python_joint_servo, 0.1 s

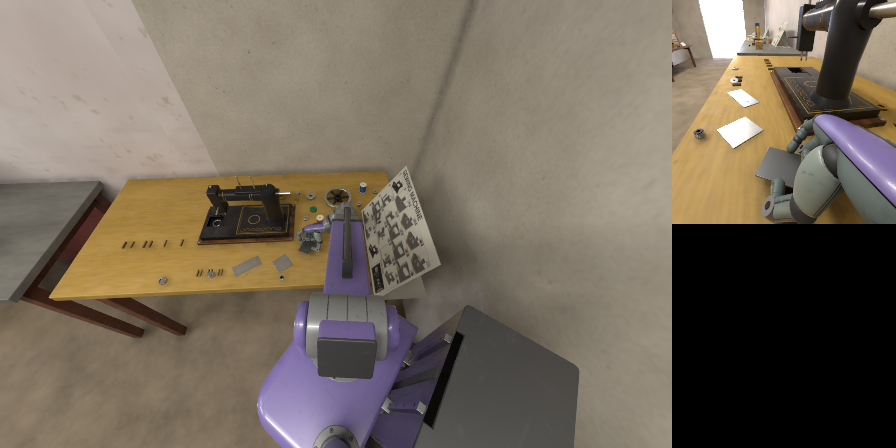R joints 58 64 34 49 -81 -69, 392 -250 814, -6 57 -82, 99 13 1, 16, tips 17 22 105, 17 74 105, 7 32 72, -8 28 66, -17 31 57. Torso joints 697. Base. Head -55 53. Camera -3 109 1669, 34 -49 -80, -82 -57 0
arm.servo_j([1.008, 1.109, 0.034, 0.856, -1.420, -1.205])
arm.gripper.move(0.016)
arm.move_thumb(0.017, 0.022, 0.105)
arm.move_index(0.017, 0.074, 0.105)
arm.move_middle(0.007, 0.032, 0.072)
arm.move_ring(-0.008, 0.028, 0.066)
arm.move_little(-0.017, 0.031, 0.057)
torso.move(0.697)
base.move(0.000, 0.000, 0.000)
head.move(-0.963, 0.926)

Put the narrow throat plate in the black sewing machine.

arm.servo_j([1.009, 1.128, 0.030, 0.855, -1.433, -1.191])
arm.gripper.move(0.001)
arm.move_thumb(0.017, 0.029, 0.103)
arm.move_index(0.018, 0.065, 0.102)
arm.move_middle(0.007, 0.032, 0.071)
arm.move_ring(-0.008, 0.028, 0.064)
arm.move_little(-0.017, 0.030, 0.057)
